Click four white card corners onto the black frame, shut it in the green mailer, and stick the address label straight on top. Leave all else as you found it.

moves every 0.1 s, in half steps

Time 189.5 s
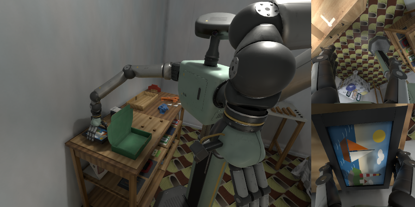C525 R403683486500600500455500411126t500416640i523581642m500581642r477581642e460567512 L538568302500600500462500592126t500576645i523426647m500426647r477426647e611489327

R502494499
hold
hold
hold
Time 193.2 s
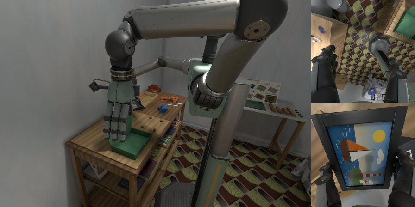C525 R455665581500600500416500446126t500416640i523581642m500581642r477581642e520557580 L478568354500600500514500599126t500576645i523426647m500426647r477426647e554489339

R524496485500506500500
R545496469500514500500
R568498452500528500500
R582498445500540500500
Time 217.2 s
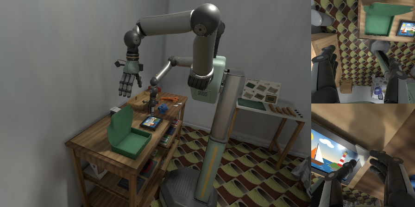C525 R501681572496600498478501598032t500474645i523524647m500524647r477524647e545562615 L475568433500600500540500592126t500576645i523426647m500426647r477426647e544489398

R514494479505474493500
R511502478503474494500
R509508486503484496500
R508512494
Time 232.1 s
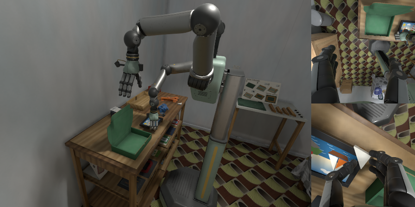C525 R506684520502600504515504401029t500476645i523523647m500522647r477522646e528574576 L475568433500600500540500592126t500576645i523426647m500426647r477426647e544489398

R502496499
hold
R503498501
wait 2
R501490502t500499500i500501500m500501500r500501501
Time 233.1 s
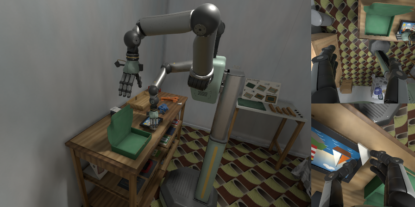C525 R505681522500600502523502403032t500474645i523525647m500524647r477525647e528571579 L475568432500600500540500592126t500576645i523426647m500426647r477426647e544489398

R492502523496470500500
R494508519497480499500
R498512510
R502516504
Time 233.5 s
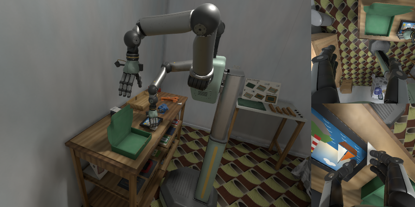C525 R503683525501600500537500407032t500474645i523525647m500524647r477525647e529571582 L475568433500600500540500592126t500576645i523426647m500426647r477426647e544489398

R503516501
R501520502
R500524504m500502501
R500528504m500504502
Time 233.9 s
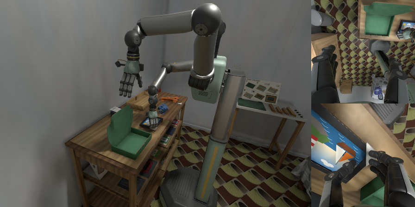C525 R503684525501600499538499407029t500474645i523522644m500521644r477525647e529572582 L476568432500600500540500592126t500576645i523426647m500426647r477426647e543489398

R501530506i500504503m500505503
Ri500505504m500506504
Ri500507505m500508505
R502528508i500508505m500509505
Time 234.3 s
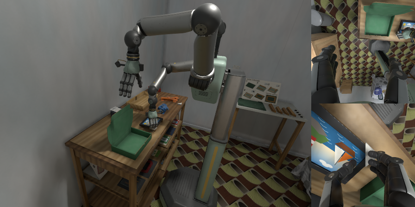C525 R503684524502600498537498407028t500474645i523520644m500520644r477525647e529572582 L475568432500600500540500592126t500576645i523426647m500426647r477426647e543489398

Ri500509505m500510505
R504524507i500510506m500511506
R504502507m500511506e497494495
R506478506t500499499i500511505m500513505r500501499e496478502
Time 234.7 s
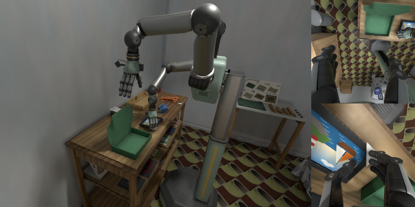C525 R503683525502600499537498407031t500474645i523524647m500523647r477525647e529571582 L475568433500600500540500592126t500576645i523426647m500426647r477426647e543489399

R508452502t500497500i500512503m500513503r500502500e497468506
R510430506502502504500i500502499m500503499e499456519
R520414525502504504500t500498500i500497497m500496497r500502500e506446537
R534410547501504502500i500494497m500493497e516440559
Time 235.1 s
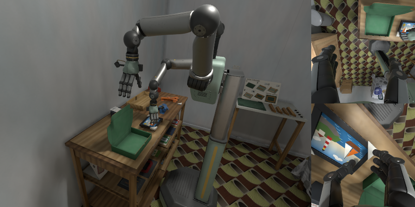C525 R505670528500600500536500407042t500472645i523531649m500532649r477526647e529562587 L475568432500600500540500592126t500576645i523426647m500426647r477426647e544489398

R545428571500504500500e530444577
R557458590499506498500
R559476598
R563494600500504500500
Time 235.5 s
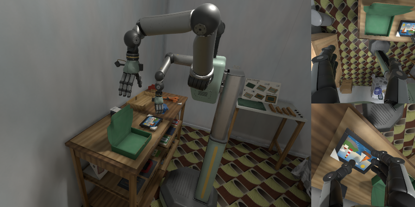C525 R515659545500600500533500406038t500472645i523527647m500527647r477527647e539553607 L475568433500600500540500592126t500576645i523426647m500426647r477426647e544489398

R564498602502506499500
R565500599502506499500e573490581
R565500599500504500500e585488582 Le495500503
R563500600500504500500
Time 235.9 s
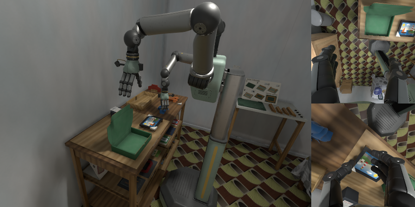C525 R528659567499600500529500404038t500471645i523527647m500527647r477527647e555551626 L475568432500600500540500592126t500576645i523426647m500426647r477426647e543489398

R565502604501506497500
R562498598
R551500579500502500500
R537500557
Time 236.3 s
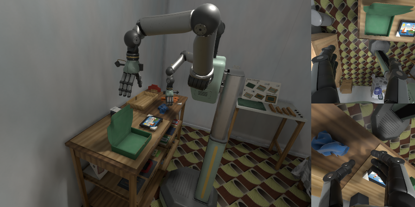C525 R541659587500600500526500404038t500471645i523527647m500527647r477527647e578551639 L475568433500600500540500592126t500576645i523426647m500426647r477426647e544489398

R521500530e534492513
Re503492501
R499498498
hold
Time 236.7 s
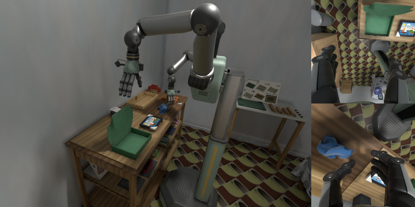C525 R543659591500600500526500404038t500471645i523527647m500527647r477527647e583550641 L475568433500600500540500592126t500576645i523426647m500426647r477426647e543489398

hold
hold
B500496500
B500484500
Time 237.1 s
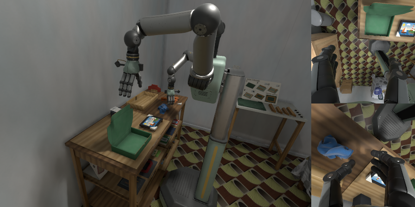C525 R543659591500600500526500404038t500471645i523527647m500527647r477527647e583550641 L475568433500600500540500592126t500576645i523426647m500426647r477426647e544489399

B500468501
B499455502
B499447502
B499445502
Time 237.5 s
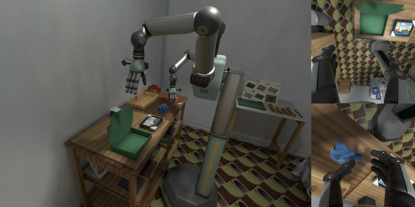C525 R550659607500600500527500404038t500471645i523527647m500527647r477527647e590550657 L483568448500600500539500592126t500576645i523426647m500426647r477426647e551489414

B499449502
B499460502
B500476501
hold
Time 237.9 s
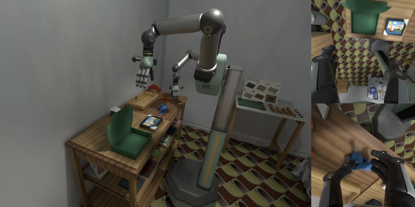C525 R558659624500600499527499404038t500471645i523527647m500527647r477527647e595550673 L491567466500600499539501592126t500576645i523426647m500426647r477426647e559489430

hold
hold
hold
hold
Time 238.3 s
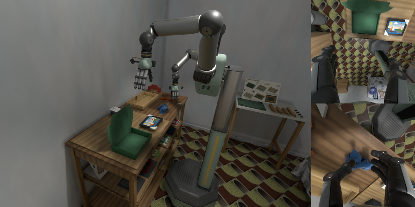C525 R556659621500600500527500404038t500471645i523527647m500527647r477527647e595550673 L489569462500600500539500592126t500576645i523426647m500426647r477426647e559489430

hold
hold
hold
hold
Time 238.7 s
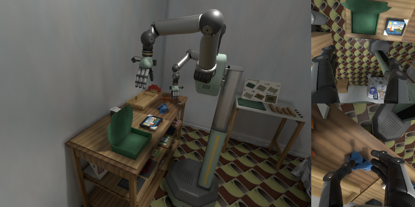C525 R557659623500600500527500404038t500471645i523527647m500527647r477527647e596550673 L490568465500600499539501592126t500576645i523426647m500426647r477426647e559489430

hold
R517498523
R535500552501502502500
R550500576501504502500
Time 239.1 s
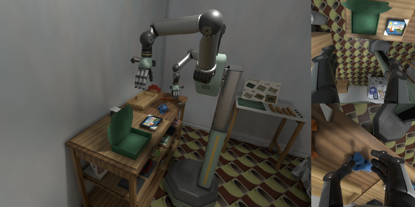C525 R560659627500600500527500404038t500471645i523527647m500527647r477527647e603551675 L490568463500600500539500592126t500576645i523426647m500426647r477426647e559489430

R560498590503504501500e619522523
R562498598504504500500e629520512
R561502597504504500500e619514502
R558510596504506500500e608516494
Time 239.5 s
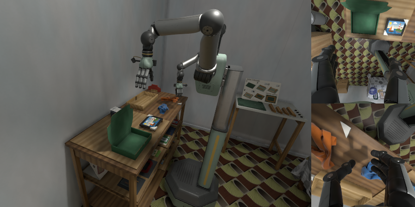C525 R572659648499600502524502403038t500471645i523527647m500527647r477527647e630554678 L491568464500600500539500592126t500576645i523426647m500426647r477426647e559489430

R556522588503506501500e594518488
R550548576503504501500e563520487
R540570562504504500500e529522491
R524572537504504500500e502518499
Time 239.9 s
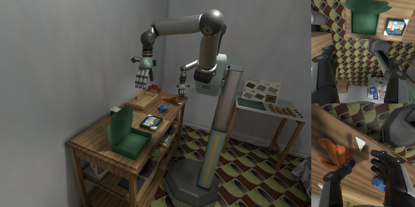C525 R583669665499600504520504402038t500471645i523527647m500527647r477527647e644559676 L491568464500600500539500592126t500576645i523426647m500426647r477426647e559489430

R511558517
R502530504
hold
R503498496
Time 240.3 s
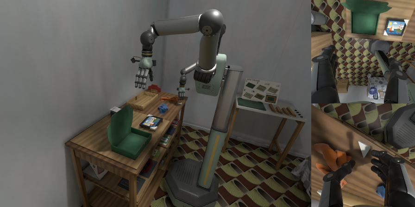C525 R584677667499600505519505402038t500471645i523527647m500527647r477527647e643560677 L490568464500600500539500592126t500576645i523426647m500426647r477426647e559489430

hold
hold
hold
R498498496
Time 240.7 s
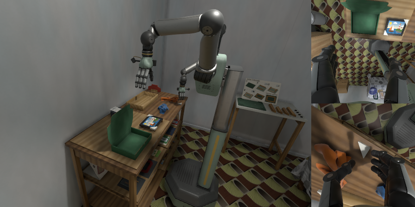C525 R584677667499600505519505402038t500471645i523527647m500527647r477527647e643560677 L490568464500600500539500592126t500576645i523426647m500426647r477426647e559489430

hold
hold
hold
R503512496
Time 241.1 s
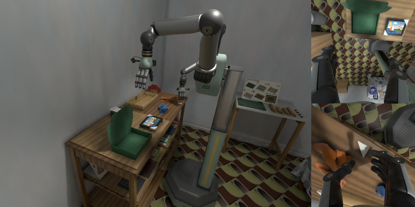C525 R584677667499600505519505402038t500471645i523527647m500527647r477527647e642560677 L490568464500600500539500592126t500576645i523426647m500426647r477426647e559489430

R502526495
R502538495
R500544496
R500548496
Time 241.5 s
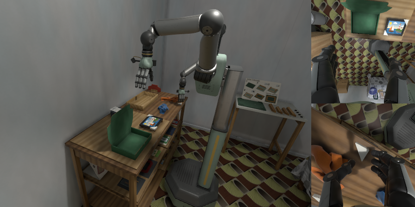C525 R584685666500600505519505402038t500471645i523527647m500527647r477527647e638563677 L490568464500600500539500592126t500576645i523426647m500426647r477426647e559489430

R500548496
R503538496
R504526498501500502500
R502512499
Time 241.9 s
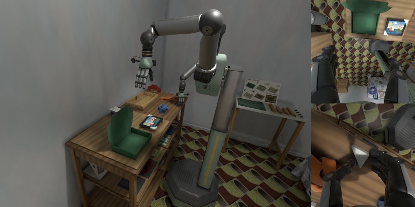C525 R584693665499600505519505402038t500471645i523527647m500527647r477527647e633566677 L490568464500600500539500592126t500576645i523426647m500426647r477426647e559489430

R502504499
hold
Rt500502500i500498500m500498500r500498500
Rt500506500i500494500m500494500r500495500
Rt500509500i500491500m500491500r500491500
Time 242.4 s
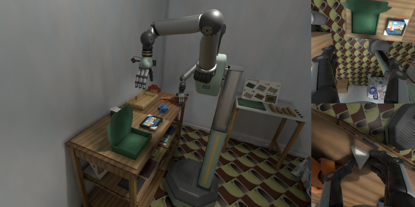C525 R584694665499600505519505402032t500474645i523524647m500524647r477524647e633566677 L490568464500600500539500592126t500576645i523426647m500426647r477426647e559489430

Rt500511500i500489500m500489500r500489500
Rt500502500i500499500m500499500r500499500
Rt500501499i500500499m500501499r500501499
Rr500503500
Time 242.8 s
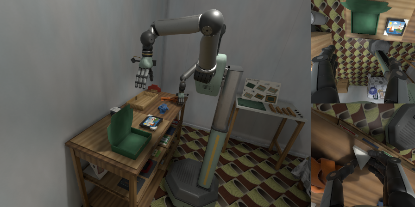C525 R584694665499600505519505402024t500478645i523521647m500520646r477520646e633566677 L490568464500600500539500592126t500576645i523426647m500426647r477426647e559489430

Rt500503499i500496499m500498500r500499500
Rr500498500
hold
hold
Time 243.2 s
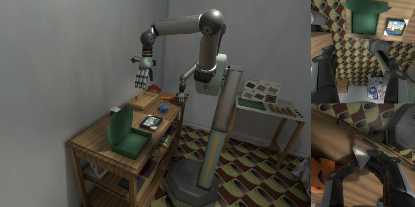C525 R584694665499600505519505402022t500479645i523520647m500519647r477519646e633566677 L490568464500600500539500592126t500576645i523426647m500426647r477426647e559489430

R502492499
R502484499
R502472499
R501462497
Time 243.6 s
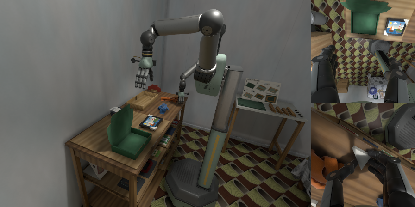C525 R584690665499600505519505402022t500479645i523520647m500519647r477518646e635565677 L490568464500600500539500592126t500576645i523426647m500426647r477426647e559489430

R501456497
R501456497
R502472499
R500488500
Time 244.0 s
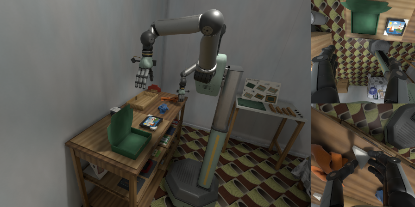C525 R584683665499600505519506402022t500479645i523520647m500519647r477518646e639562677 L490568464500600500539500592126t500576645i523426647m500426647r477426647e559489430

hold
hold
R499468494500498500500
R495436482500494500500
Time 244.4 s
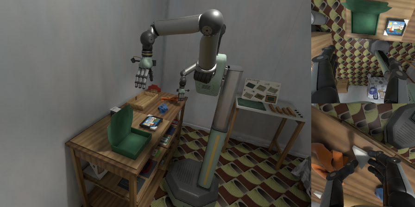C525 R583678665499600505520505402022t500479645i523520647m500519647r477518646e641562677 L490568464500600500539500592126t500576645i523426647m500426647r477426647e559489430

R480424454500480500500
R463430427500464500500
R449450405501456497500
R441474391501454497500
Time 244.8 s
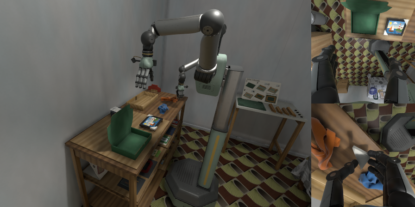C525 R574665648498600505545506411022t500479645i523520647m500519647r477518646e635560678 L491568464500600500539500592126t500576645i523426647m500426647r477426647e559489430

R441492386499454498500
R441498386499456498500e361510491
R443500385500456500500e355508480
R443498385500454500500e357512466
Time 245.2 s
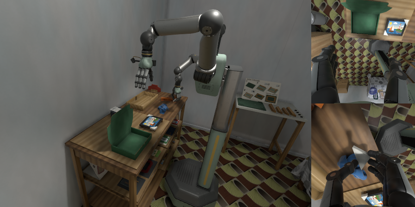C525 R561665624497600504572505431022t500479645i523520647m500519647r477518646e606562676 L490568464500600500539500592126t500576645i523426647m500426647r477426647e559489430

R444498387500456500500e360512450
R442500388500456500500e364510437
R441500386499456498500e369502425
R442498388499456498500e378488416
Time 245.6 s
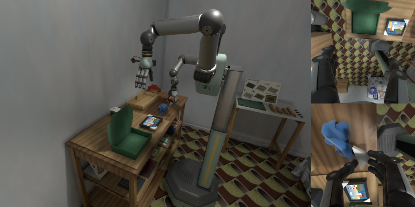C525 R548665600497600503591504458022t500479645i523520647m500519647r477518646e576564663 L490568464500600500539500592126t500576645i523426647m500426647r477426647e559489430

R442498388500456500500e388488406
R442498388500454500500e403498400
R445502389498454501500e419500400
R447508392498456501500e433508400
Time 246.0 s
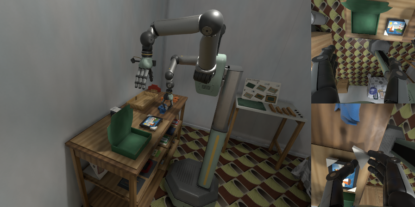C525 R536666575496600502600504491022t500479645i523520647m500519647r477518646e554562641 L490568463500600500539500592126t500576645i523426647m500426647r477426647e559489430

R448526399500456500500e444524400
R455548411500460500500e458536405
R471558441498474501500e476534434
R486554474e492534464
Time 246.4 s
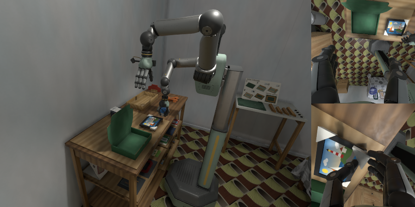C525 R527676559497600501599503515022t500479645i523520647m500519647r477518646e545568622 L490568463500600500539500592126t500576645i523426647m500426647r477426647e559489430

R498534496
R503512501
hold
hold
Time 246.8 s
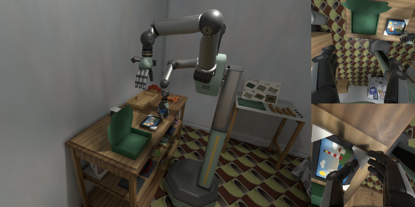C525 R527679558496600501599503515022t500479645i523520647m500519647r477518646e545571620 L490568464500600500539500592126t500576645i523426647m500426647r477426647e559489430

hold
hold
R504498503
R505498504
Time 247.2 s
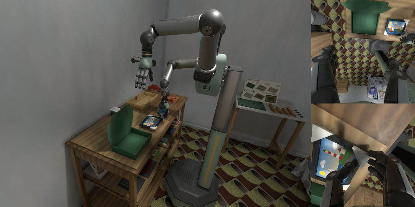C525 R527679558496600501599503515022t500479645i523520647m500519647r477518646e545571620 L490568464500600500539500592126t500576645i523426647m500426647r477426647e559489430

hold
hold
hold
R503504501
R504508500
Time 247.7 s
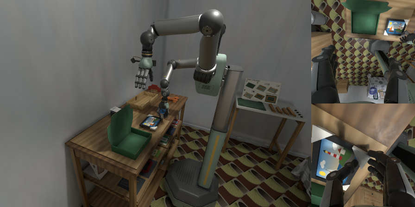C525 R527679559496600501599503515022t500479645i523520647m500519647r477518646e545571621 L490568464500600500539500592126t500576645i523426647m500426647r477426647e559489430

R504514500500498500500
R502516499
R502514499500498500500
R503510501
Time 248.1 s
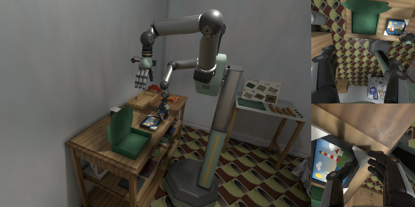C525 R527683558497600501599503516022t500479645i523520647m500519647r477518646e545574619 L490568464500600500539500592126t500576645i523426647m500426647r477426647e559489430

R500506500
R497504499
R496502500
R497500499
